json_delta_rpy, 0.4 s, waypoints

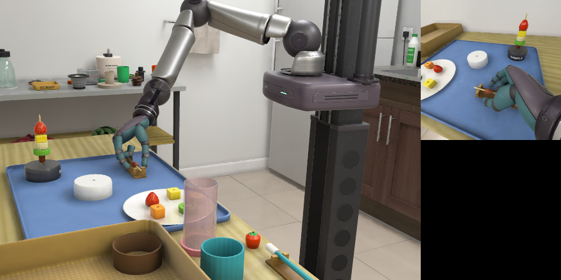R 601 154 31, -9 62 -78, 99 14 0, 18, tips 15 24 125, 15 70 126, 6 43 74, -10 40 66, -21 39 59. Camera 818 1317 420, -33 -91 -27, -94 33 3

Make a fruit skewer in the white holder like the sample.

{"arm": {"position": {"x": -0.2, "y": 0.0, "z": -0.1}, "grip": 0.08, "thumb": {"thumb_x": 0.0, "thumb_y": 7.0, "thumb_z": 0.0}, "index": {"index_x": -0.3, "index_y": -6.8, "index_z": 0.1}, "middle": {"middle_x": -0.1, "middle_y": 0.0, "middle_z": -0.5}, "ring": {"ring_x": -0.1, "ring_y": 0.0, "ring_z": 0.1}, "little": {"little_x": 0.3, "little_y": 0.0, "little_z": 0.0}}}
